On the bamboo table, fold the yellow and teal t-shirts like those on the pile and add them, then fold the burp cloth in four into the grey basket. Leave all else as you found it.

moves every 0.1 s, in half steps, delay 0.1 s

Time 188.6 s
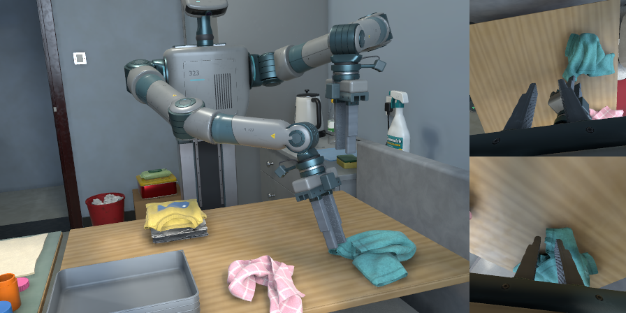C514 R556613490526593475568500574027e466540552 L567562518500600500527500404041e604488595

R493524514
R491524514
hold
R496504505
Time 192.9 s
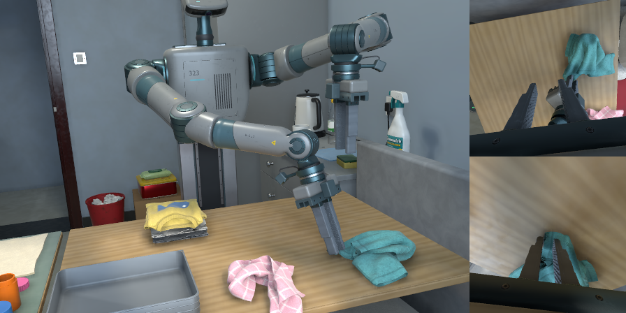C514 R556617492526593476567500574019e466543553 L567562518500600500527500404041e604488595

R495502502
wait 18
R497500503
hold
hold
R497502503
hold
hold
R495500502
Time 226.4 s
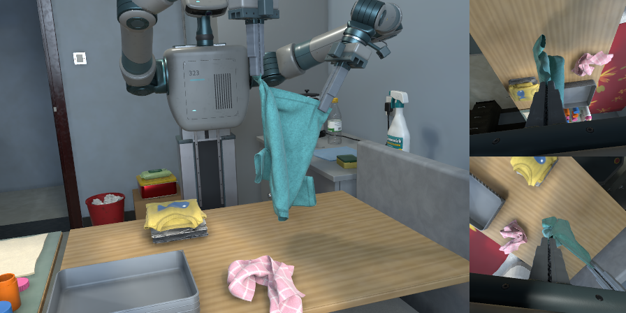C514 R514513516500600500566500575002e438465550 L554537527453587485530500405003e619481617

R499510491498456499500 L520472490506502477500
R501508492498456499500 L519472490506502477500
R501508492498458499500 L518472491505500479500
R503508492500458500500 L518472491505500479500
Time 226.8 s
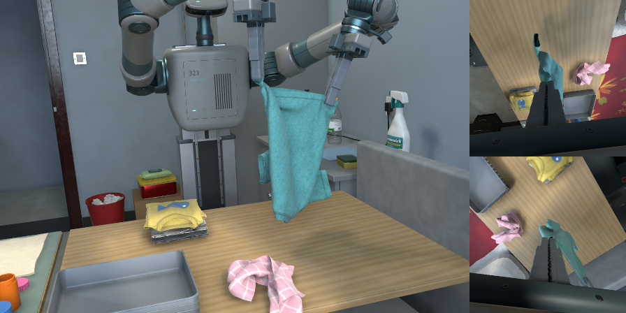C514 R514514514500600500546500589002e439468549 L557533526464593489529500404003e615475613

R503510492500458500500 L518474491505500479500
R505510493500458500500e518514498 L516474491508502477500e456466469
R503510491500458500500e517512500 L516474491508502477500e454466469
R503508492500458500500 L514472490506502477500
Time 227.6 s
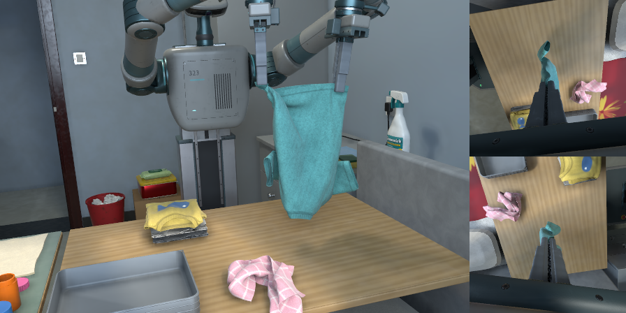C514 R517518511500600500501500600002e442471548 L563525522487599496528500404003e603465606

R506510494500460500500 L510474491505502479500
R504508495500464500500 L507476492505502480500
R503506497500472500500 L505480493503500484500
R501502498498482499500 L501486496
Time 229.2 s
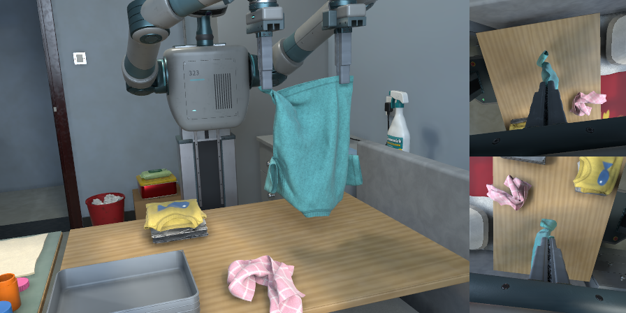C514 R518520509500600500473500596002e445474548 L566520520500600500527500404003e594460600

hold
hold
hold
hold
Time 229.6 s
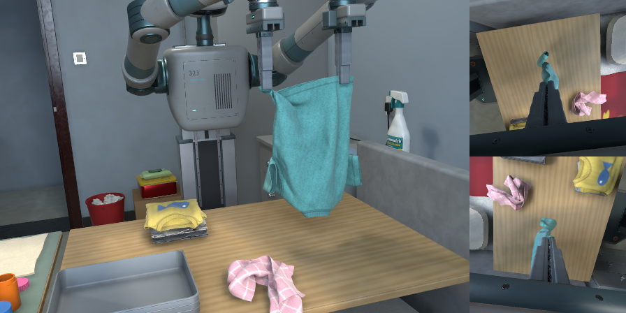C514 R518520509500600500473500596002e445474548 L566520520500600500527500404003e594460600

hold
hold
hold
hold
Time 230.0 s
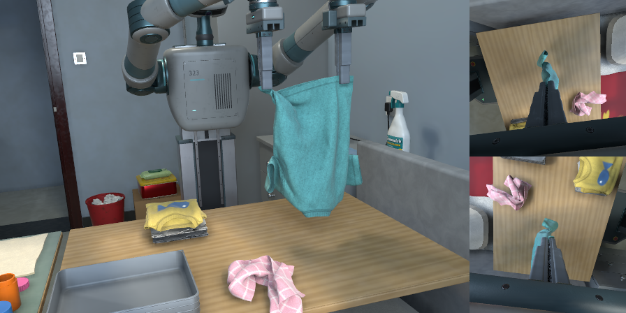C514 R518520509500600500473500596002e445474548 L566520520500600500527500404003e594460600

hold
hold
hold
hold
hold
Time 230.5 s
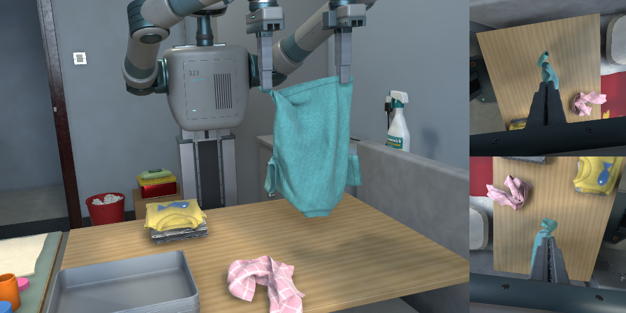C514 R518520509500600500473500596002e445474548 L566520520500600500527500404003e594460600

hold
hold
hold
R500504506502502494500 L492488506
R502512511502504488500 L487478508
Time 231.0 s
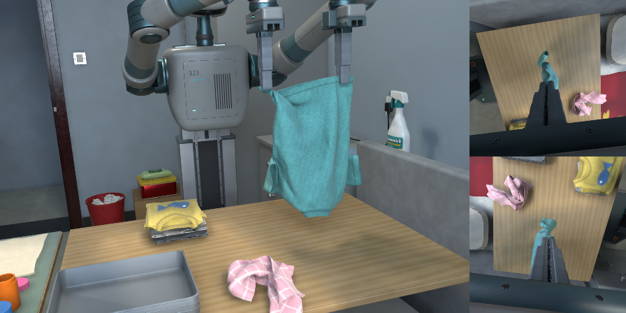C514 R518520509500600500473500596002e445474548 L566520520500600500527500404003e594460600

R504526518504506478500e445522476 L476462513e483482500
R506534525504506470500 L469452517e478476501
R506538530506508464500 L465446520e476474502
R510538531508508460500 L463448521e478476501
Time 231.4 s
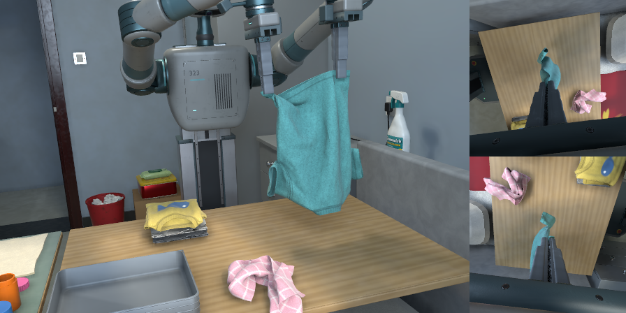C514 R520523511507600501475501597002e438477545 L564517521500600500527500404003e592458601

R511540529508510460500 L467458520e481482500
R512538527510508461500 L469466517e482484498
R512540526510508461500 L469474517
R513540524510506461500 L469478517
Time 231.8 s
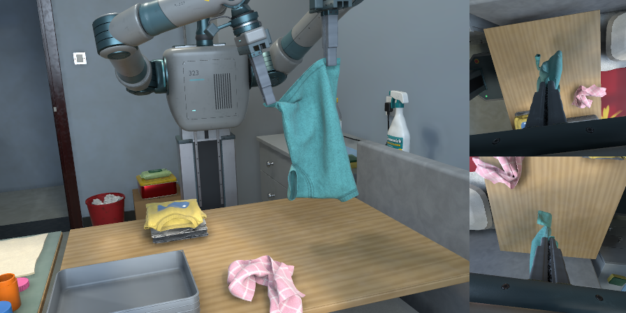C514 R521530515529595504481502598002e423485540 L558509524501600500527500404003e590453603

R514540522508506458500 L471482517
R512538521508504458500 L474486514
R508530520508504458500 L477488511
R502522520510504461532 L482492509
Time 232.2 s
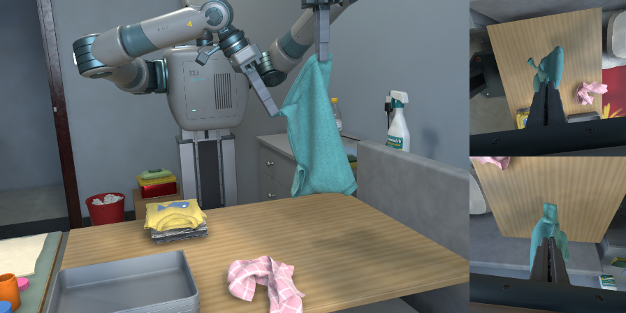C514 R524537519550587507484501599002e410497537 L554506526501600500527500404003e588451603

R483510517509504463500
R464500513506502464500e409564510 L494496506
R445494510505502468500e398560517
R435494509504502472500
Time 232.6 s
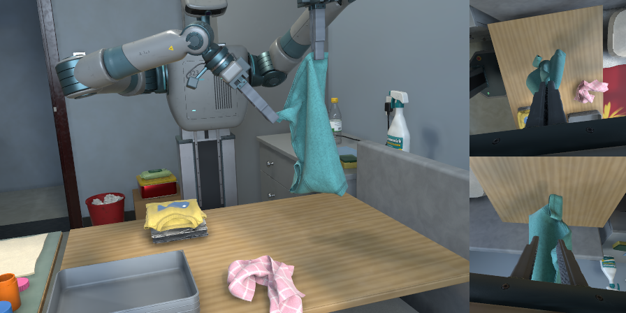C514 R523540521565576509487500599034e398509537 L552505526501600500527500404003e588451603

R432496512503502473500
R432498512502502475500
R432500512502502475500
R432500512504502478500
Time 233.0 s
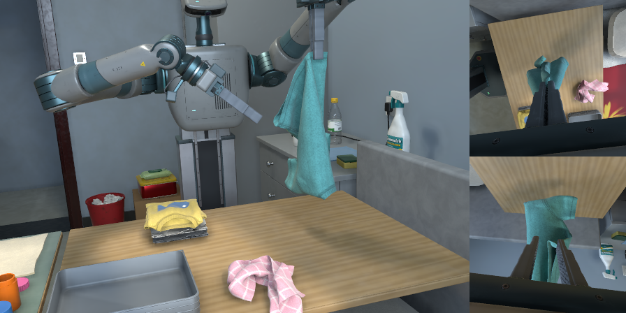C514 R513539522576564509488500599034e381517541 L551505527501600500527500404003e588451603

R432502512504502478500
R434502513504502478500
R443502512502502482500e434536538
R454502509501502485500
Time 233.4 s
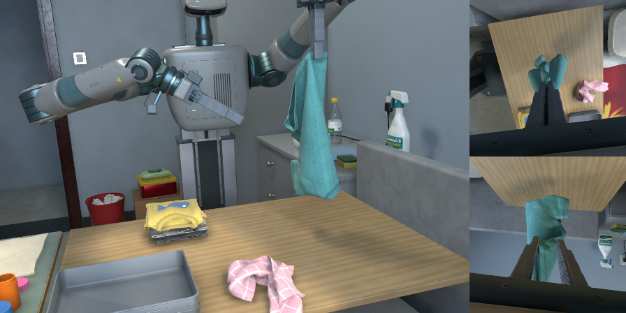C514 R501540523584553509490500599034e368525548 L551505527500600500527500404003e588451603

R472500507
hold
R497498503501500498500
hold
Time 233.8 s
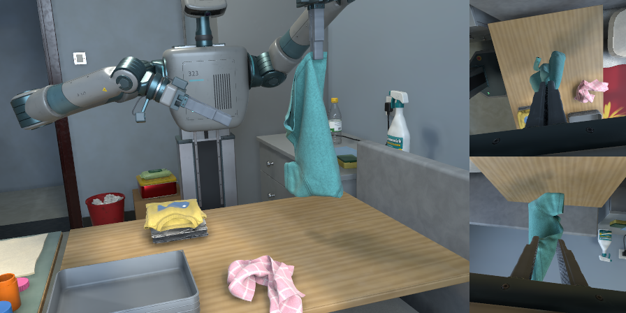C514 R496540524588547508491500600034e360528552 L551505527501600500527500404003e587451603

hold
hold
hold
hold
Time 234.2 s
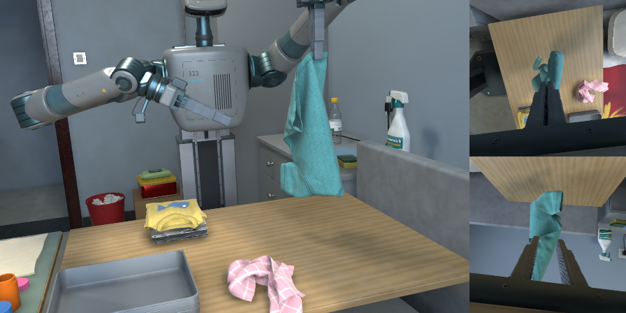C514 R495540524588547508491500600034e360528552 L551505527501600500527500404003e587451603

R503498503 L503498503
R505498504
hold
hold
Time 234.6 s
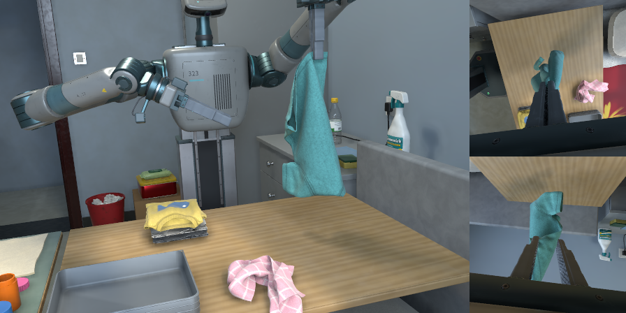C514 R496540524588547508491500600034e360528552 L551505527501600500527500404003e587451603

hold
L501498504
hold
hold
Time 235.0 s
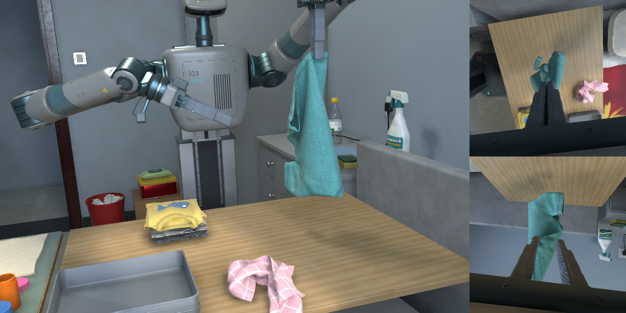C514 R496540524588547508491500600034e361528552 L552505527501600500527500404003e588451603

hold
hold
hold
hold
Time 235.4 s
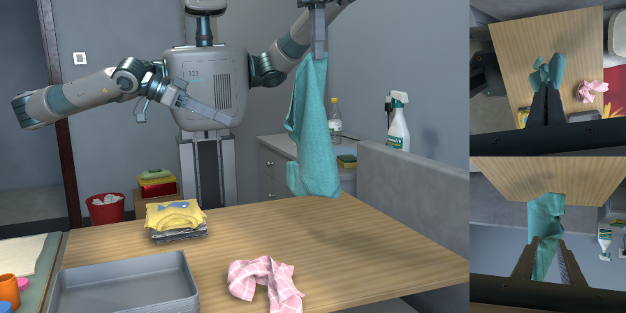C514 R496540524588547508491500600034e361528552 L552505527501600500527500404003e588451603

hold
hold
hold
hold
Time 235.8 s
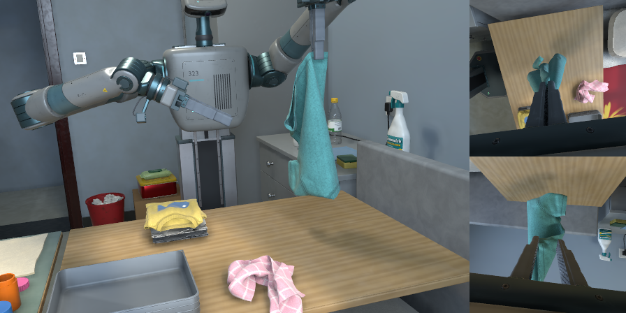C514 R496540524588547508491500600034e361528552 L552505527501600500527500404003e588451603

hold
hold
hold
hold
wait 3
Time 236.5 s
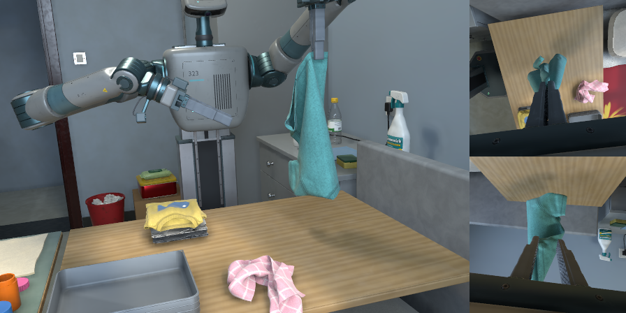C514 R496540524588547508491500600034e361528552 L552505527501600500527500404003e588451603

hold
hold
hold
hold
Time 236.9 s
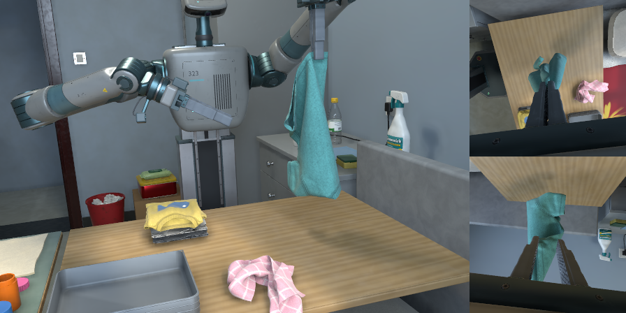C514 R496540524588547508491500600034e361528552 L552505527501600500527500404003e588451603

hold
hold
hold
hold
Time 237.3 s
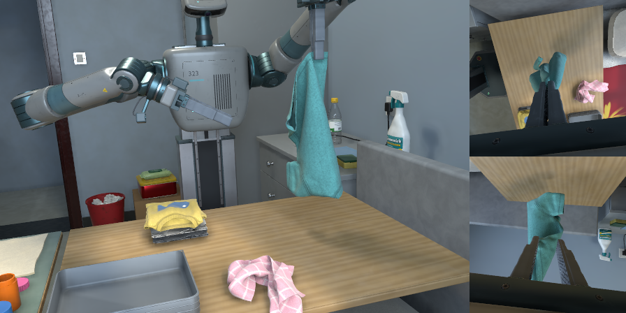C514 R496540524588547508491500600034e361528552 L552505527501600500527500404003e588451603

hold
hold
hold
hold
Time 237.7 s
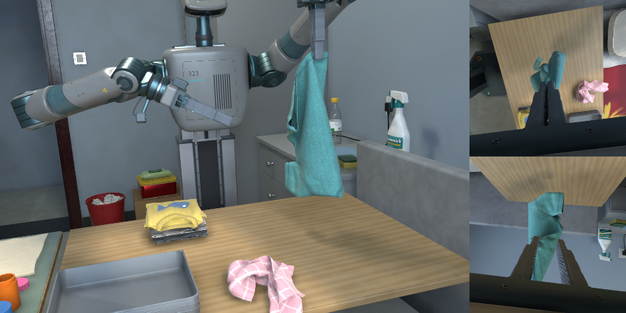C514 R496540524588547508491500600034e361528552 L552505527501600500527500404003e588451603

hold
hold
hold
hold
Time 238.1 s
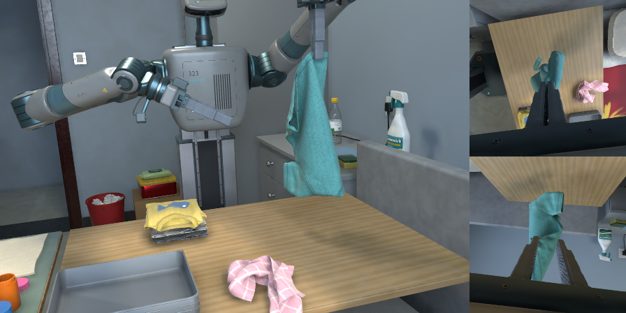C514 R496540524588547508491500600034e361528552 L552505527501600500527500404003e588451603

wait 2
L499498502500506500500
R502498505500498500500 L499498502500512500500
R506498508 L497498501500518500500
R507496509501498498500 L496498501500524500500e496504492
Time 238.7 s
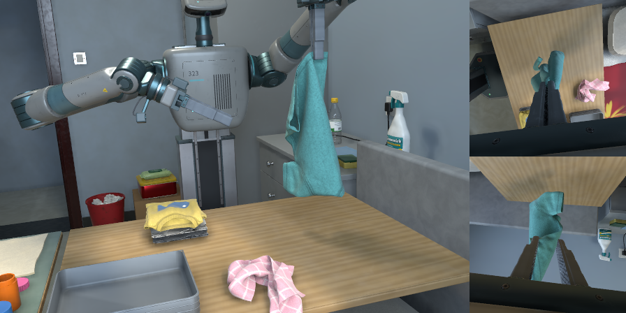C514 R496540525588547509490500600034e361528552 L552505527501600500524500403003e588451603

R509496512 L496498501500528500500
R509494512 L494498500499532502500
R509496512 L493498502499532502500
R509496512 L494498500500532500500
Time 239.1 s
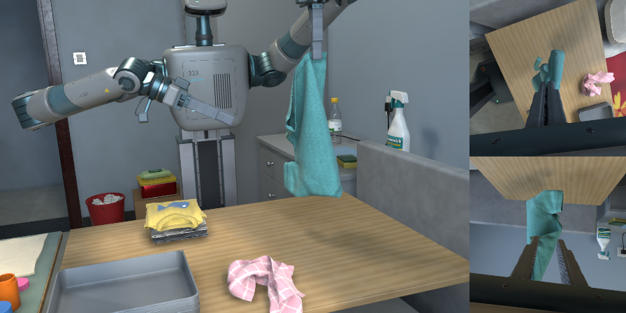C514 R497540526588546509490500599034e361529551 L551505526500600500509500400003e588452602

R509496512 L496498501500532500500
R509494512501498498500 L496500501500532500500
R509494512 L493500502500532500500
R509494512 L493498502500532500500e494506492
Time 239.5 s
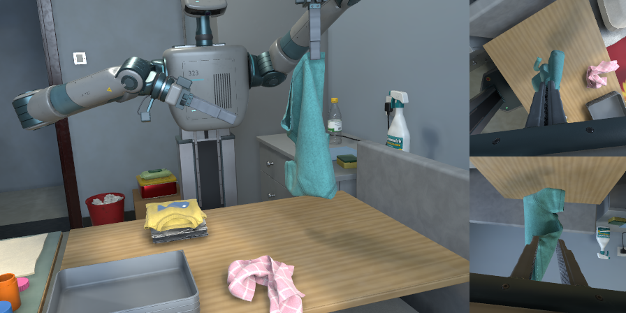C514 R498539527588546510489499599034e362528551 L550505526500600500491500400003e588453601

R509496512 L493498502500532500500
R509496512 L494498500500532500500
R509496512498500499500 L494498500500532500500
R509496512 L496498501500532500500
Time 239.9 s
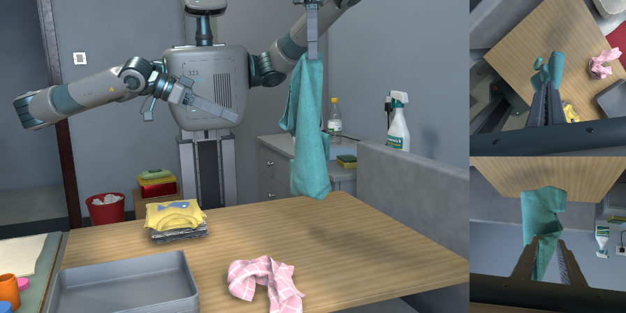C514 R500539529589545510489499599034e363529551 L549505526500600500474500403003e587454600

R509496512501500498500 L496498501499532502500
R509496512501498498500 L496498501499532502500
R509494512 L494498500499530502500e494506492
R509494512 L493498502500532500500
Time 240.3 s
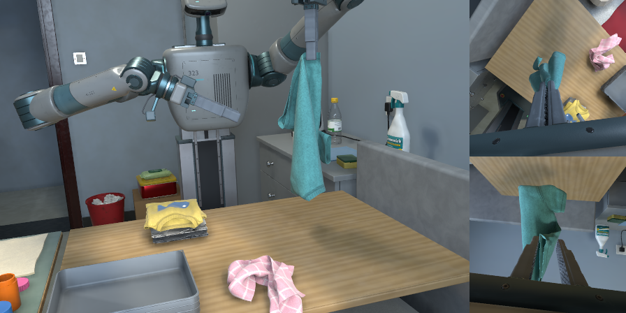C514 R501539530589545511488500599034e363529550 L548505525500600500457500410003e588455599

R509494512 L493498502500532500500
R509496512 L493498502500532500500
R509496512499500497500 L496498501500532500500
R509496510 L496498501500532500500
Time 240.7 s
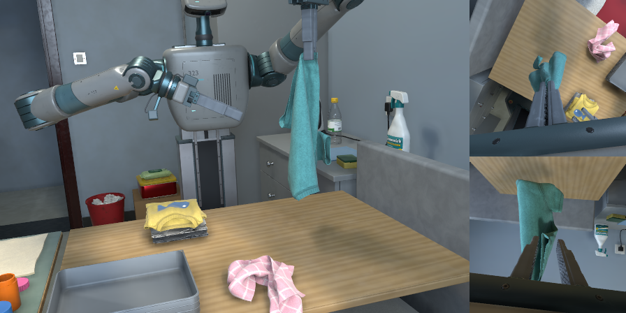C514 R502538532589544511488500599034e364528550 L547505525500600500442500418003e587456598

R509496512 L496498501500532500500
R509496512501498498500 L494498500500530500500
R509496512 L494500500500530500500
R509496512 L494498500498532499500e493506491
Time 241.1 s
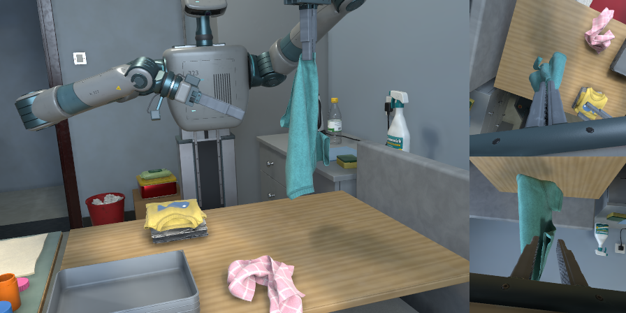C514 R504538533589544511488500599034e364529550 L546505525500600500431500428003e587457597

R509494512 L494498500498532499500
R509494512 L495498502500532500500
R509494512 L495498502500532500500
R509496512501498498500 L496498501500532500500
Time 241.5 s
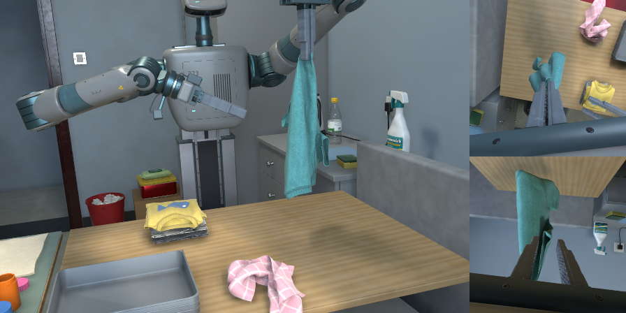C514 R505537534589543512487500599034e365529549 L545505524500600500418500443003e586458596

R509496512 L494498500499532502500
R509496512 L494498500499530502500e493506489
R507496511 L493498502500526500500
R506496508 L495498502500522500500
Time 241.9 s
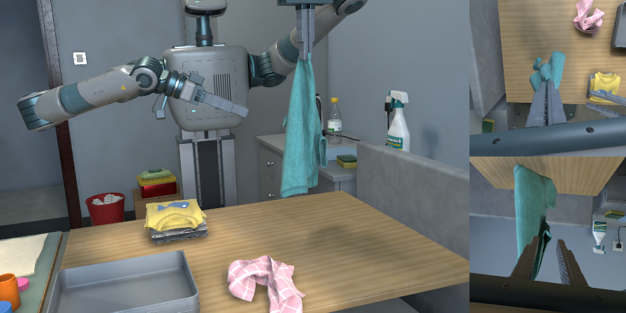C514 R506537535590542513486499599034e366529549 L544505524500600500410500456003e586459595

hold
hold
hold
R501498503
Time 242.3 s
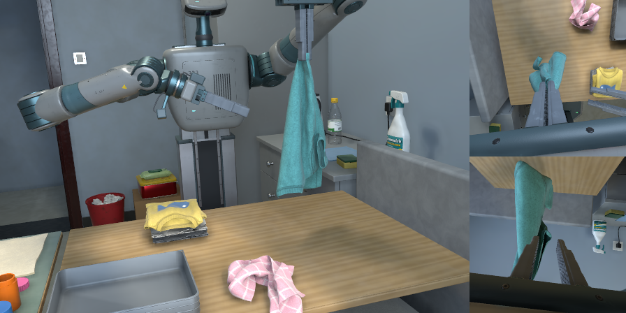C514 R507537536590542513486499599034e367529548 L543505524500600500407500465003e586459595

hold
hold
hold
hold
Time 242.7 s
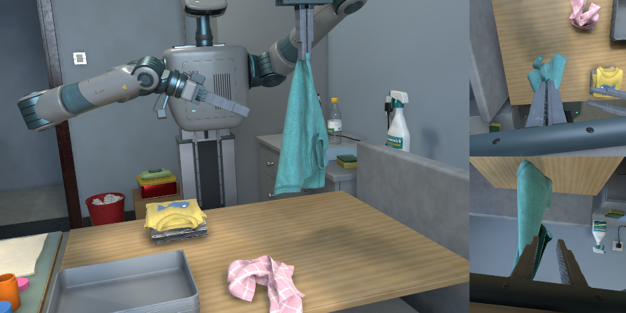C514 R507537536590542513486499599034e367529548 L543505524500600500406500465003e586459595

hold
hold
hold
hold
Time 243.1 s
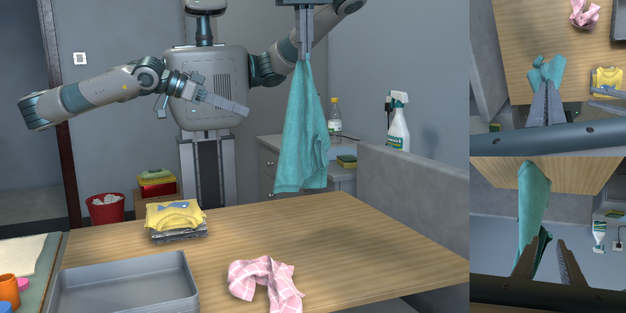C514 R507537536590542513486499599034e367529548 L543505524500600500406500465003e586459595

hold
hold
hold
hold
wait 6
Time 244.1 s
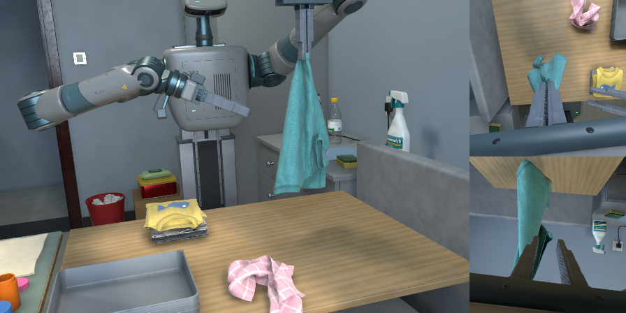C514 R507537536590542513486499599034e367529548 L543505524500600500406500465003e586459595

hold
hold
hold
hold
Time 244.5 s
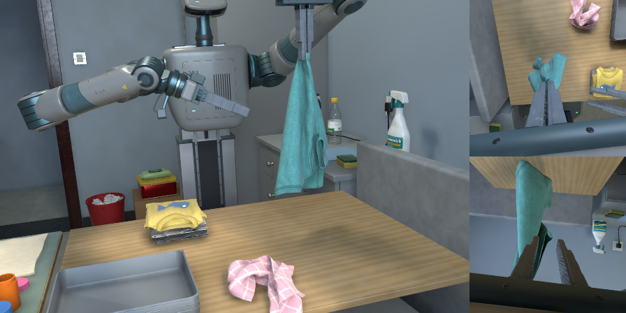C514 R507537536590542513486499599034e367529548 L543505524500600500406500465003e586459595

hold
hold
hold
hold
